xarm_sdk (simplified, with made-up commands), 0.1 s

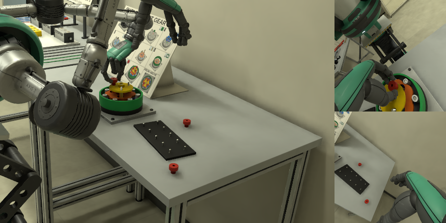R 343 -415 1213, 0 0 -100, 100 0 0, 96, tips 15 -12 123, 21 106 124, 4 106 125, -13 107 122, -28 104 102. L 478 6 963, 0 0 -100, 100 -2 0, 20, tips 16 -30 124, 24 -66 125, 6 -65 125, -10 -43 56, -22 -42 51. Base. Camera -217 -1182 1469, 56 71 -41, 80 -59 7
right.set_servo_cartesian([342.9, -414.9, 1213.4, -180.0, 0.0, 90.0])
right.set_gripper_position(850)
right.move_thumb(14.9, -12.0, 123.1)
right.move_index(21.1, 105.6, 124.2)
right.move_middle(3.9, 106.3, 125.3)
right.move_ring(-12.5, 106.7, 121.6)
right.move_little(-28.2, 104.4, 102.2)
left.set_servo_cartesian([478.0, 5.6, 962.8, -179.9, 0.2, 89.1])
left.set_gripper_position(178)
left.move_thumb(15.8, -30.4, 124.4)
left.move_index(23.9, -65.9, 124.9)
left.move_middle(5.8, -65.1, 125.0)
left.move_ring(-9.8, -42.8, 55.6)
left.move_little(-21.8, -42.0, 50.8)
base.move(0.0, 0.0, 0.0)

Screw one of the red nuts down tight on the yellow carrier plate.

right.set_servo_cartesian([342.5, -415.1, 1213.4, -180.0, 0.0, 90.0])
left.set_servo_cartesian([476.8, 4.8, 963.0, -180.1, 0.0, 99.4])
left.set_gripper_position(200)
left.move_thumb(15.8, -29.6, 124.3)
left.move_index(23.9, -68.5, 124.9)
left.move_middle(5.8, -67.7, 125.0)
left.move_ring(-9.9, -42.6, 55.7)
left.move_little(-21.5, -42.0, 50.8)
